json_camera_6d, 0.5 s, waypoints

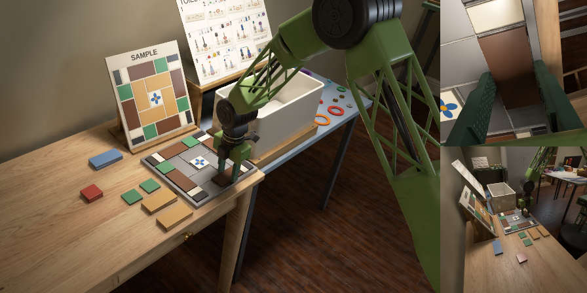R 23 90 1311, -10 79 61, 70 49 -52, 46. Base. Camera 890, 10 -79 -61
{"arm": {"position": [0.023, 0.090, 1.311], "rotation": [0.704, -0.377, 0.602, 0.704, 0.487, -0.517], "gripper": 0.046}, "base": [0.000, 0.000, 0.000]}

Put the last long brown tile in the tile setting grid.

{"arm": {"position": [0.023, 0.090, 1.311], "rotation": [0.710, -0.373, 0.598, 0.698, 0.490, -0.522], "gripper": 0.061}, "base": [0.000, 0.000, 0.000]}
